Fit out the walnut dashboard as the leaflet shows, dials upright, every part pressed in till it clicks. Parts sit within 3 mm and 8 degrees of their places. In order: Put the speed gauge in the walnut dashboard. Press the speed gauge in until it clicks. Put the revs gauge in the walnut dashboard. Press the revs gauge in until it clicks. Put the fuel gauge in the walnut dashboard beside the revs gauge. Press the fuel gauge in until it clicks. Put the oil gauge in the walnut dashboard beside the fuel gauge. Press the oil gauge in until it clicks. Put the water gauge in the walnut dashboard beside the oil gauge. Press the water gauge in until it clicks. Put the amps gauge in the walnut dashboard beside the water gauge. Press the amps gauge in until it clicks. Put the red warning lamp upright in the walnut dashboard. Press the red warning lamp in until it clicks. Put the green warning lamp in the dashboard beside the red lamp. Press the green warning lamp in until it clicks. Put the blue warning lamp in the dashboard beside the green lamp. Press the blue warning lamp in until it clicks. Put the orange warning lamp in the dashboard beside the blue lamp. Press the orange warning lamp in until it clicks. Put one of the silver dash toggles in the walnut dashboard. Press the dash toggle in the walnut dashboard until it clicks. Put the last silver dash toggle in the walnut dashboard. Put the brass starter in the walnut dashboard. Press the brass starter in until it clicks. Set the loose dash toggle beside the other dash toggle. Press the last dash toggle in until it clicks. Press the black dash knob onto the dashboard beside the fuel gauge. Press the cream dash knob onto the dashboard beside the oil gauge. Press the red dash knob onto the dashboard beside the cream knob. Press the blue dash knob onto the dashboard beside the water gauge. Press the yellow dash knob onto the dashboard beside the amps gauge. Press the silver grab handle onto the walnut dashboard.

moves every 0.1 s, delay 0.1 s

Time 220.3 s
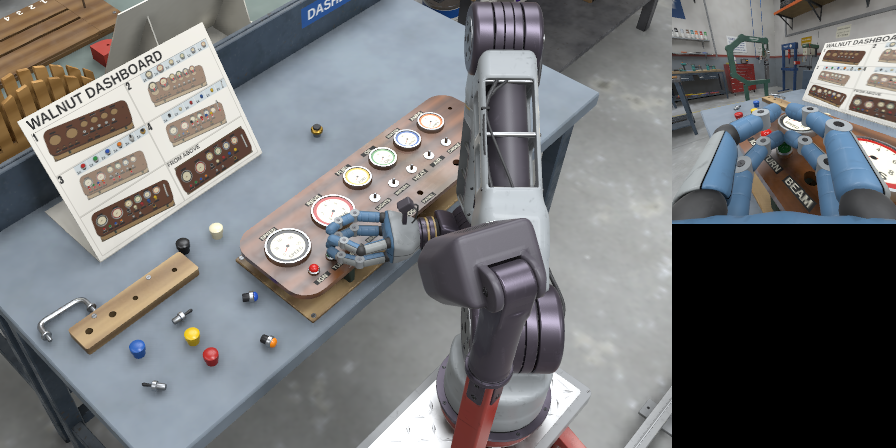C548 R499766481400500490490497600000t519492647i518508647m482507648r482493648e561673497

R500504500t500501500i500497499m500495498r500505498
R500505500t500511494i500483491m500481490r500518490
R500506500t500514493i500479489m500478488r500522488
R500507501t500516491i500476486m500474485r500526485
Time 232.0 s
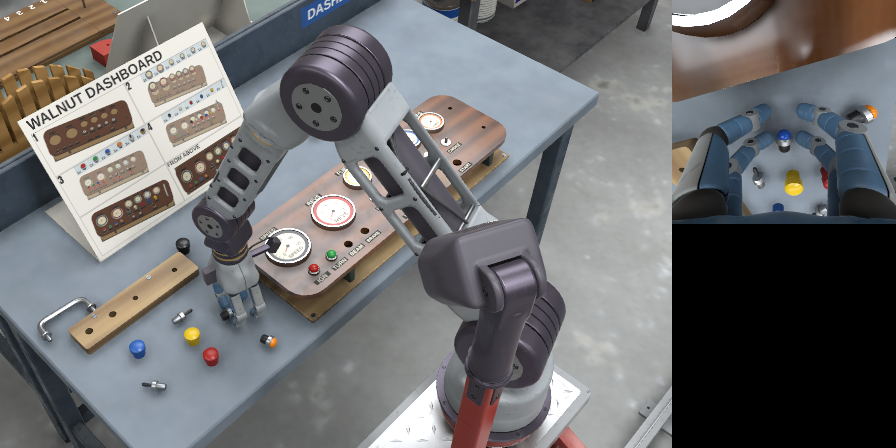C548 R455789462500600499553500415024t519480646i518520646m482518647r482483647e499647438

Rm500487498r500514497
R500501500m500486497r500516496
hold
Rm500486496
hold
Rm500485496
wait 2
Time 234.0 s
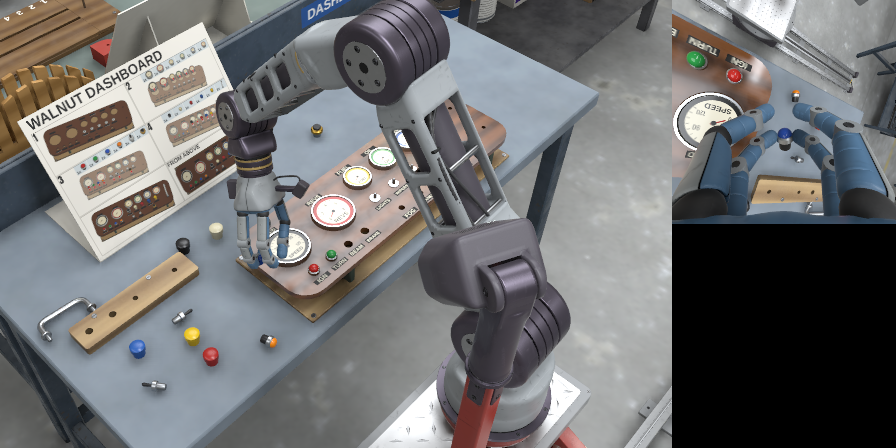C548 R471758467506586449454457422020t519482646i518518646m482517650r482484649e517642451

R518495510481533491500
R519497510481533492500
R520499510480533493500
R519501510480532494500
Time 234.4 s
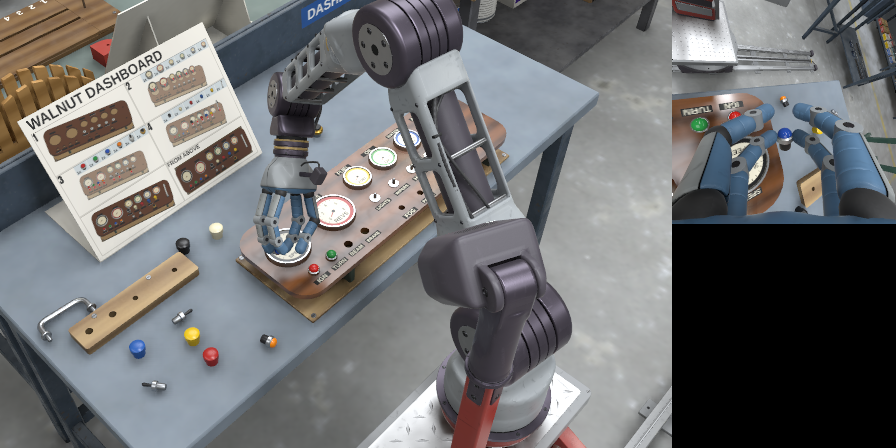C548 R479756471484568429420449469020t519482646i518518646m482517650r482484649e525645463

R519502511479532495500
R520502511478532496500
R520504512478532497500
R521505511478532498500
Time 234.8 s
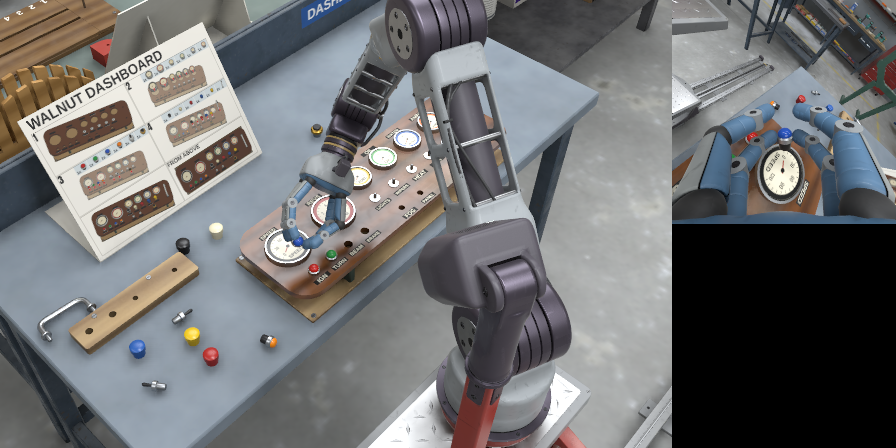C548 R486756476452546425415454526020t519482646i518518646m482517650r482484649e536650474

R521506511478532499500
R521507511478532501500
R522509511478531503500
R523511511478531504500
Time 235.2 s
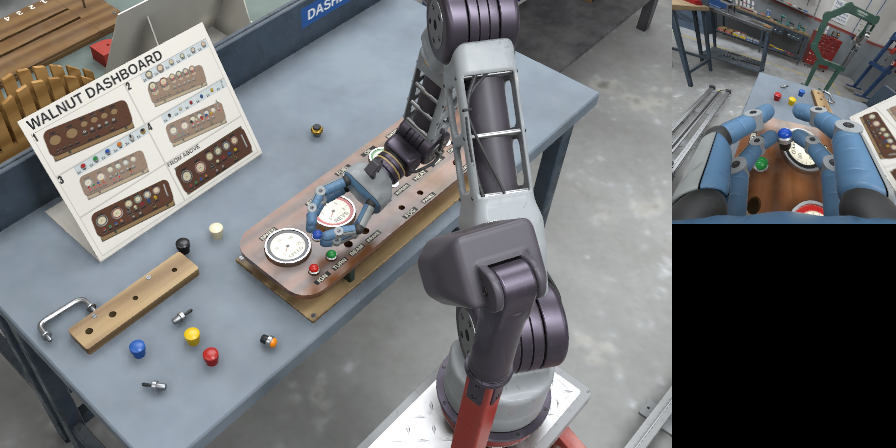C548 R495758482419523445441472575020t519482646i518518646m482517650r482484649e551657484

R522512510479531505500
R520513509481528506500
R515513507486522505500
R510511504491515504500
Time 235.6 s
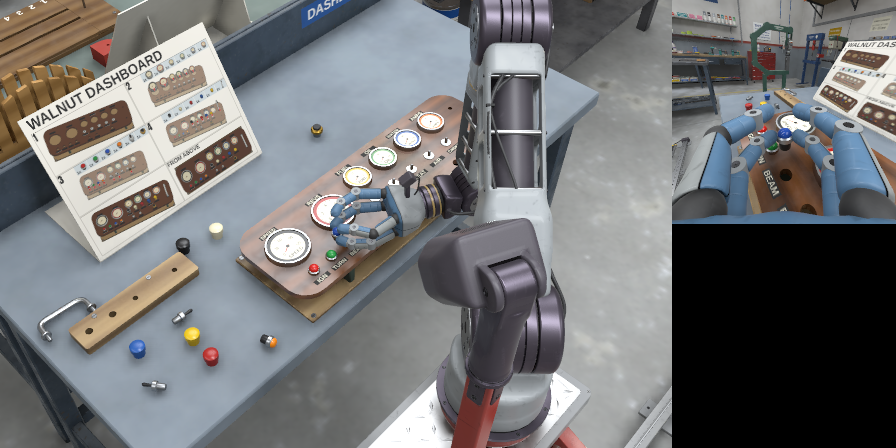C548 R504763487402504481481495598020t519482646i518518646m482517650r482484649e565668494

R505507502496507502500
R502503501
hold
hold
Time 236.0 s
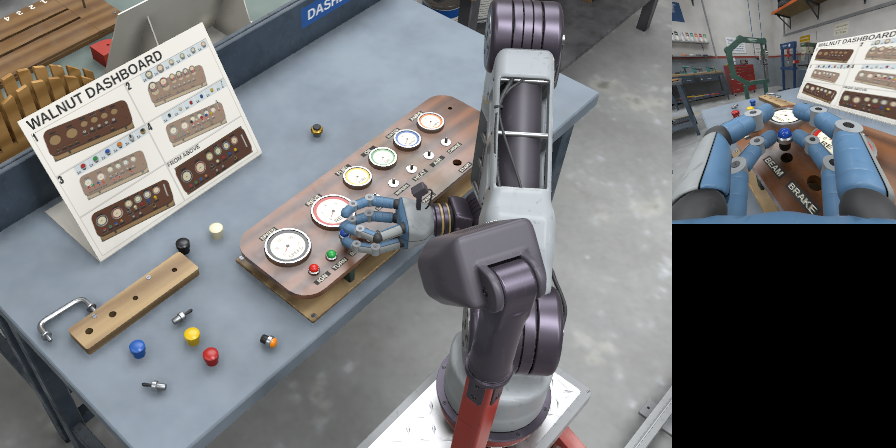C548 R506766488400500490490500600020t519482646i518518646m482517650r482484649e568671496

R500500500500500500500
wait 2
R503503501501500500500
R505506501501500501500
R504506501501500501500
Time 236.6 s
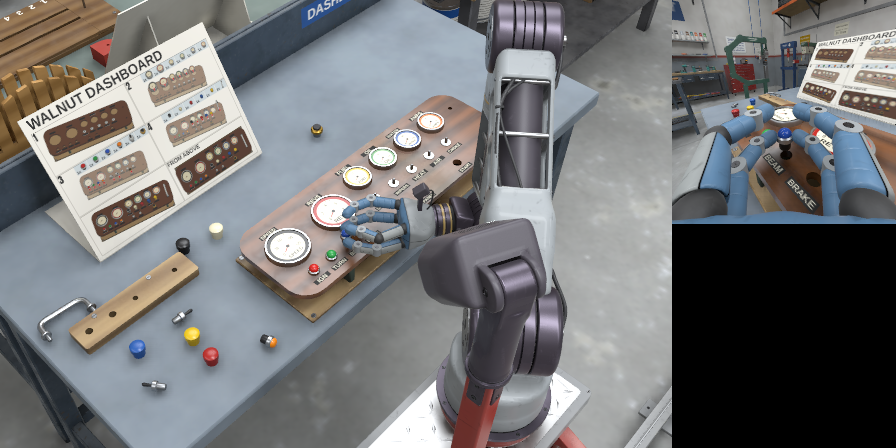C548 R507767488400500490490499600020t519482646i518518646m482517650r482484649e569673497

R501505501
R500505500
R500505500
R500504500
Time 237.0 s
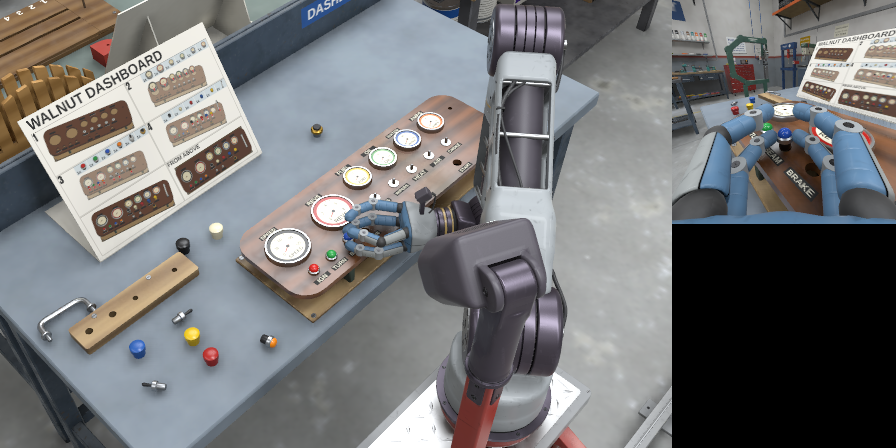C548 R507769489400500490490499600020t519482646i518518646m482517650r482484649e570675498

R500504500
hold
hold
hold
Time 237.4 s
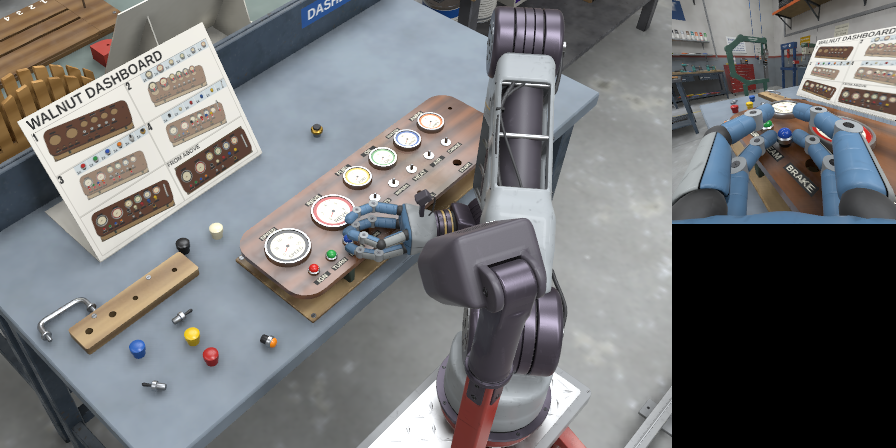C548 R507770489400500490490499600020t519482646i518518646m482517650r482484649e570676498

Rm500492498r500508498
R500499500m500499500r500501500
R500498500t500499500i500501500m500501500r500499500
R500498500
Rt500498500i500502500m500501499r500499499
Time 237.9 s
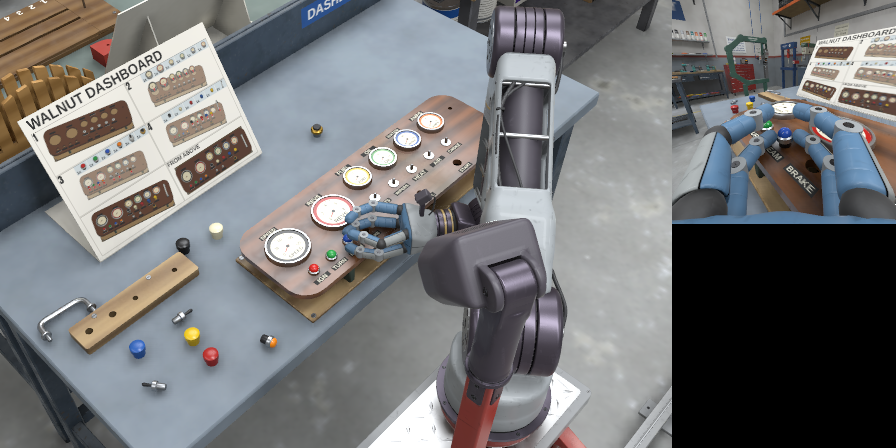C548 R507770489400500490490499600021t519482646i518518646m482519650r482483650e570676498

Rt500498500i500502500
Rt500496500i500504500m500504499r500496499
Rt500498500i500503500
Rt500500501i500501500m500497498r500502498
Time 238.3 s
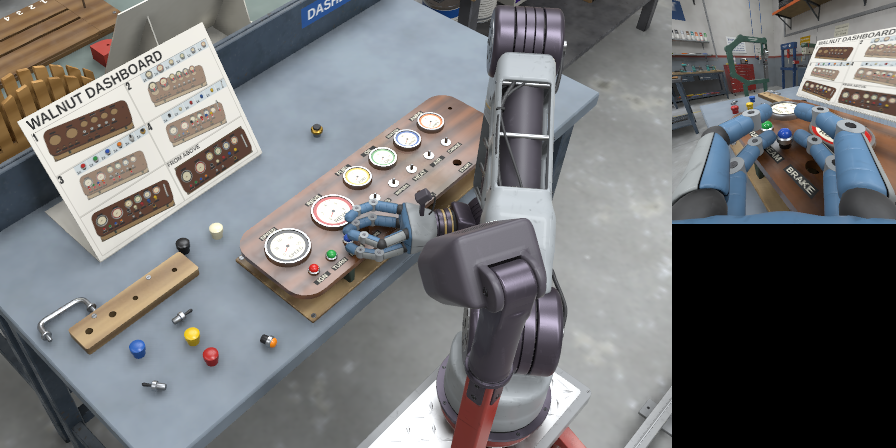C548 R507770489400500490490499600027t519479646i518521646m482521649r482481649e570676498

R499496500t500505500i500496500m500488497r500510498
R498490501t500505500m500489498r500509498
R498489501t500506500i500496500m500492499r500507499
R499493500t500505500i500496501m500494500r500506500
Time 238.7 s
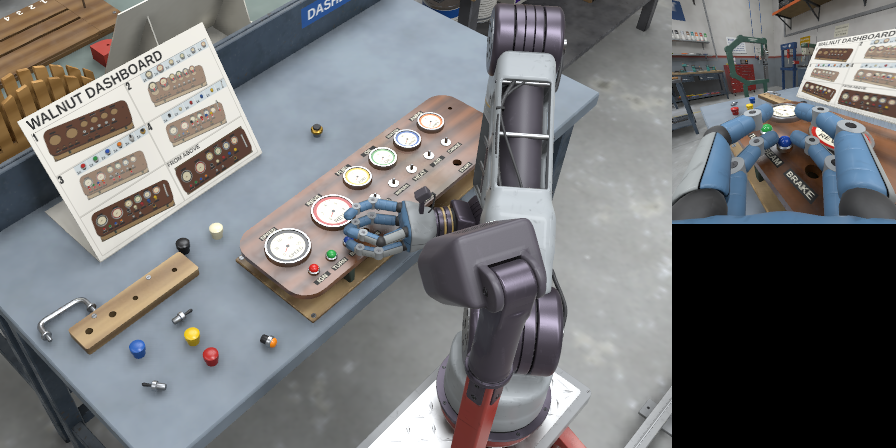C548 R507767489400500490490499600020t519483647i518518646m482512647r482488647e569672496

R500497500t500505500i500496500m500495500r500505500
R500500500t500506500i500495500m500494500r500505500
R500502500t500505500i500494500r500505500
R500503500t500505500i500495500
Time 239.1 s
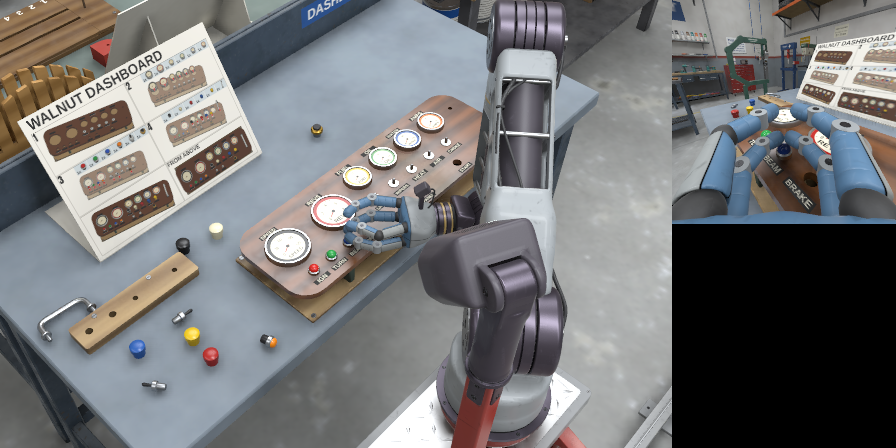C548 R507766489400500490490499600009t519490647i518514647m482507647r482493647e569672496

R500503500t500505500i500495500r500503499
R500504500t500504500i500494500
R500505500i500495500
R500506500t500505498i500494497m500491496r500509496
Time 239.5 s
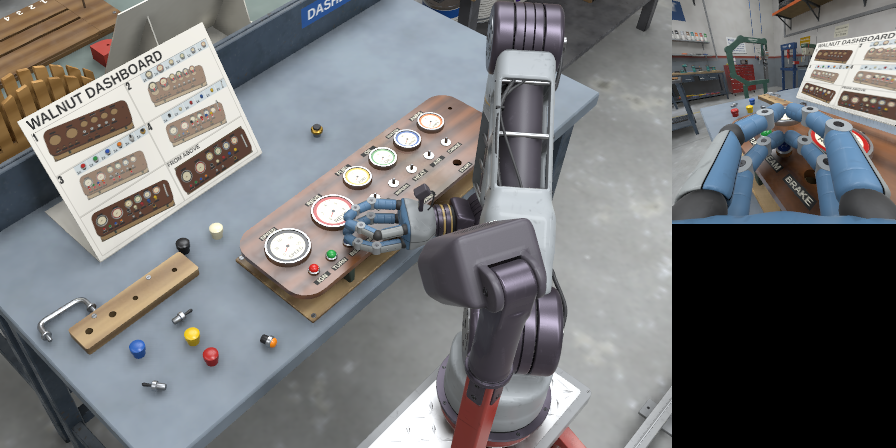C548 R507767489400499490490499600000t519494647i518508647m482507648r482493648e569674497

R500507500t500514493i500481490m500479489r500521489
R500508500t500508496i500490495m500487494r500513494
Rt500503498i500496498m500493496r500507497
Rm500493497
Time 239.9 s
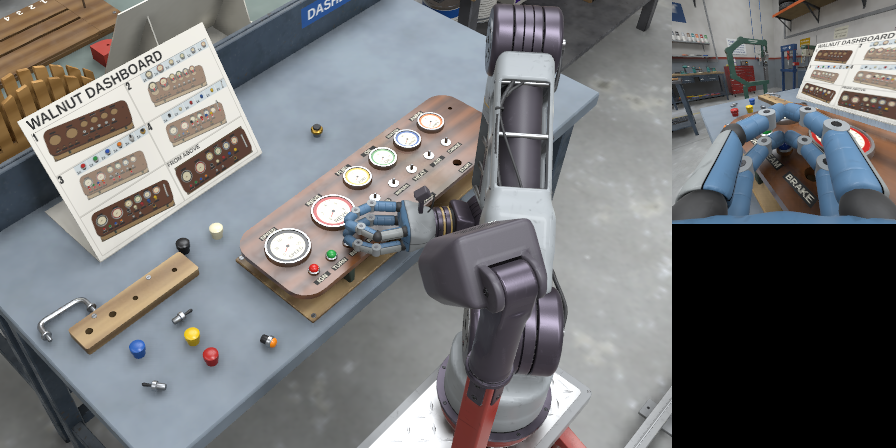C548 R507768489400498490490499600000t519496647i518507646m482507648r482494647e569675498

Ri500496498m500492496
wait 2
R498502499501496497500t500500499i500498498m500494497r500504497
R495495497502491495500t500492500i500505500m500503499r500496499
R491490492503482492500t500485500i500513500m500512499r500487499
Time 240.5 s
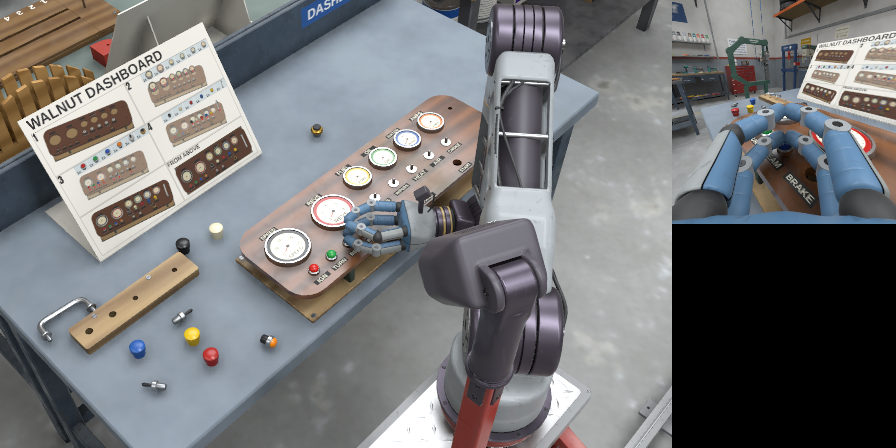C548 R506768488401501486486498599000t519494646i518508646m482507647r482494646e567672496

R487489487506474489500t500484501i500514501m500514500r500485501
R484491485509469488500t500490500
R482493484510467487500t500496500
R481494482512467488500i500501500r500497500
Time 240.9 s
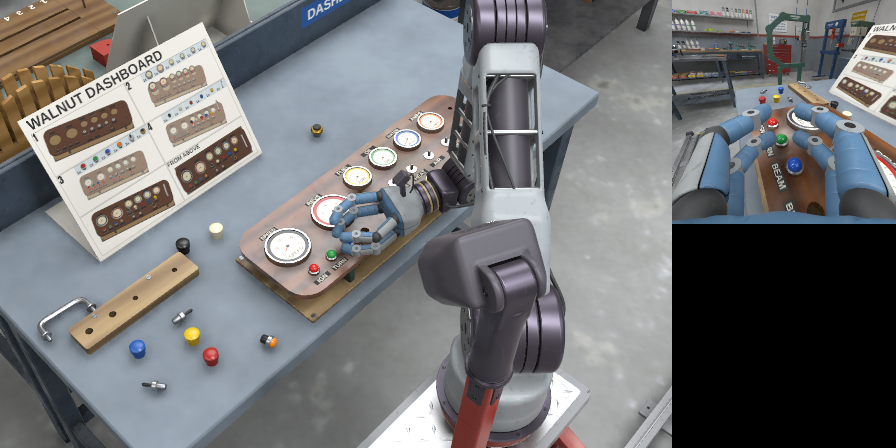C548 R500764481415519451449494586027t519478647i518521647m482520647r482480647e552660487

R481495481514468489500
R482497481516468490500t500501500
R482497479518468491500
R483498478519468493500
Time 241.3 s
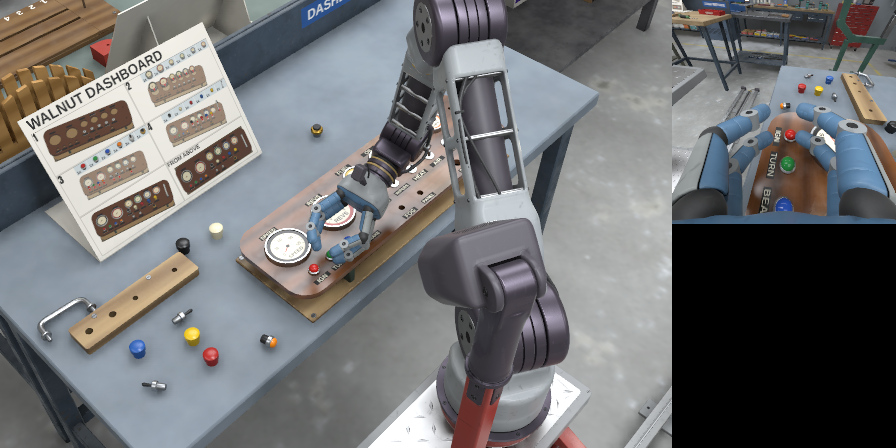C548 R493763472452545425414490549028t519478646i518522647m482521647r482478647e535651474

R483499478519469495500
R484501478520469496500
R485502477522469498500
R486503477522470501500
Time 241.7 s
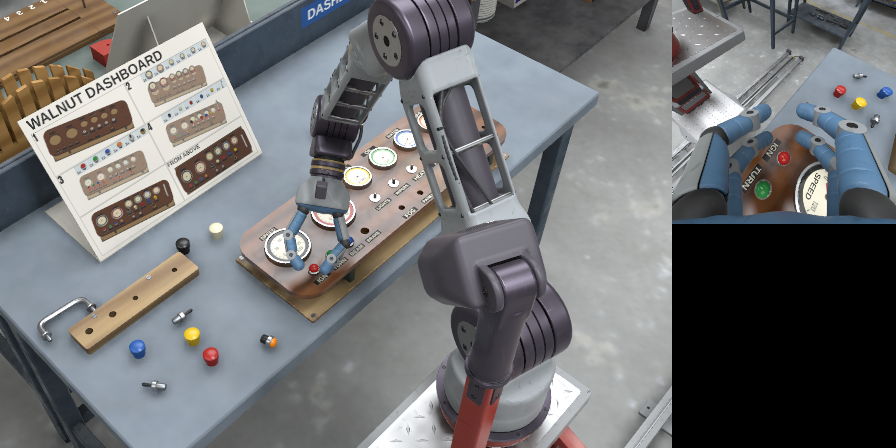C548 R487763462492570429400490501027t519479646i518522647m482521647r482478647e522643457

R486504477521470503500
R487506478521470505500
R488508478521471508500
R489510478520471510500
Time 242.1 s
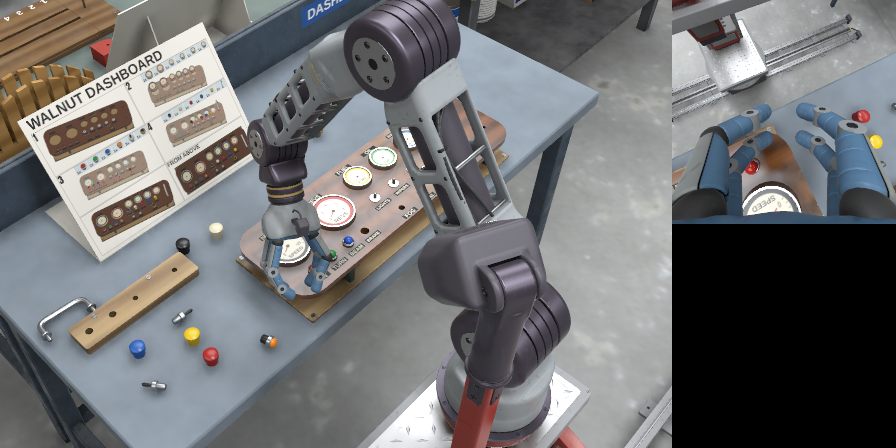C548 R482766453514589458411492454027t519479646i518522647m482521647r482478647e518636439

R489513479520470511500
R490518480518471513500
R491523482515473514500
R493525487511479512500
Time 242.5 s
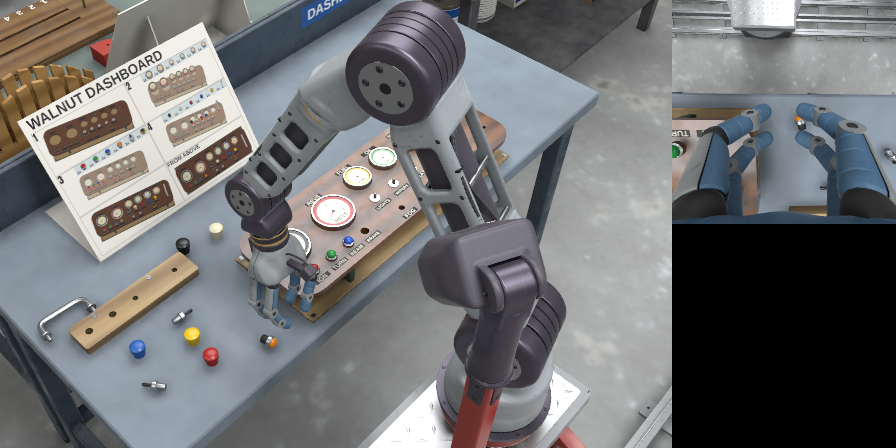C548 R477774445509599490441497420027t519479646i518522647m482521647r482478647e518633427

R496523492506488507500
R499516496503495503500
R500507499
R500502500500500501500
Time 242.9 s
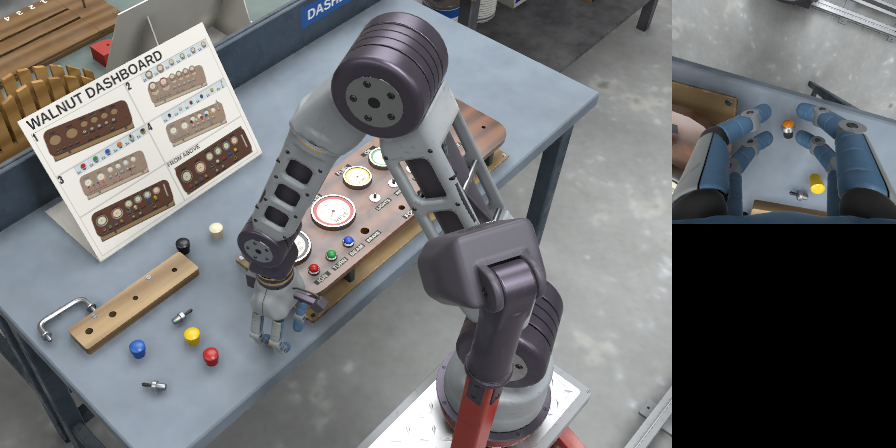C548 R475782442501600500455500411027t519479646i518522647m482521647r482478647e513635426

hold
hold
hold
hold
R499505498
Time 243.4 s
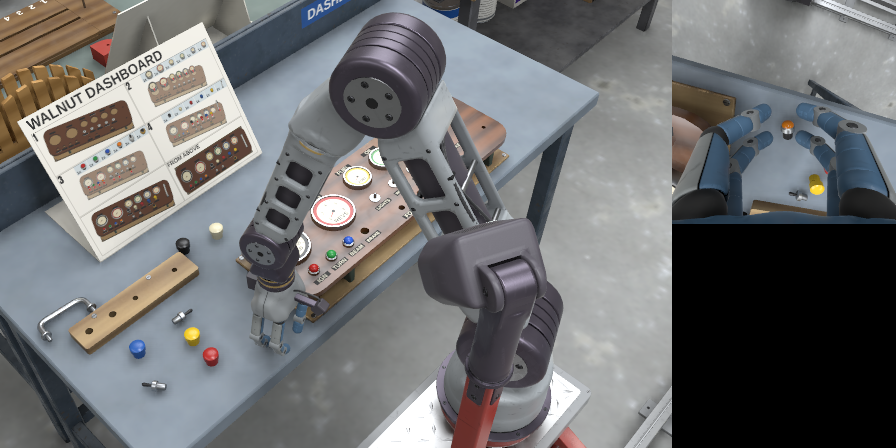C548 R475782443500600500455500411027t519479646i518522647m482521647r482478647e513635426

R497510497500501500500
R497512497
R498510498500501500500
R499509499
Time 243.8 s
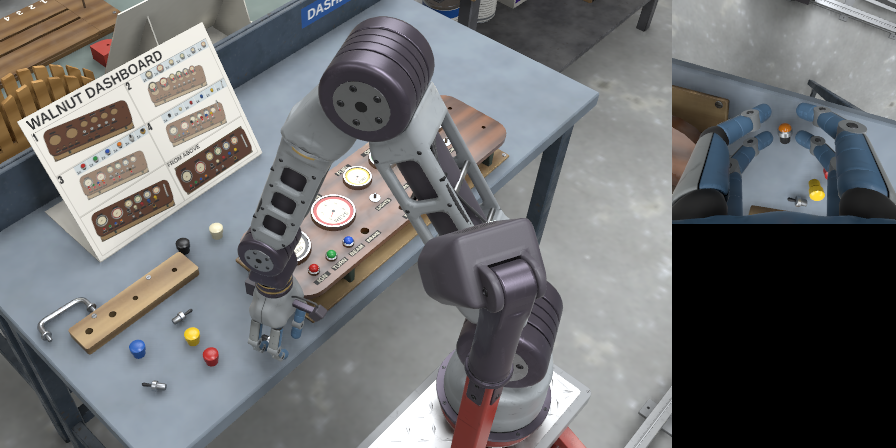C548 R474786441500600500454500411027t519479646i518522647m482521647r482478647e509638427

R499508500
R500506500
R500504500
hold
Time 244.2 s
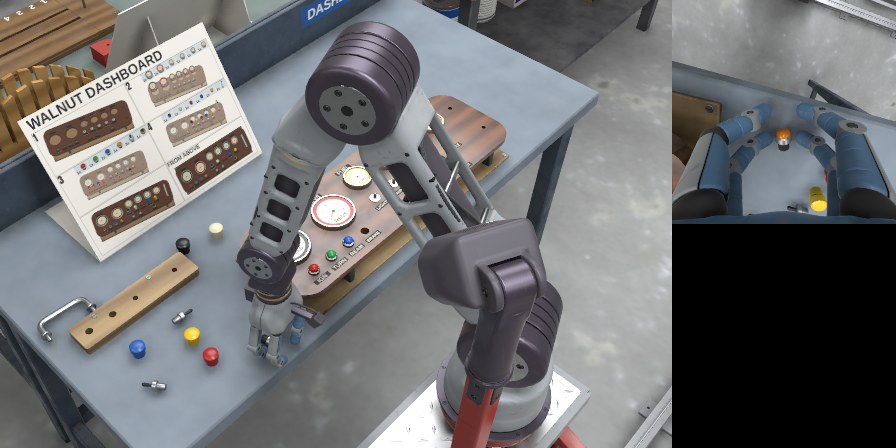C548 R474789441500600500453500411027t519479646i518522647m482521647r482478647e506639428

hold
hold
Rt500503500i500496500m500487499r500512499
hold
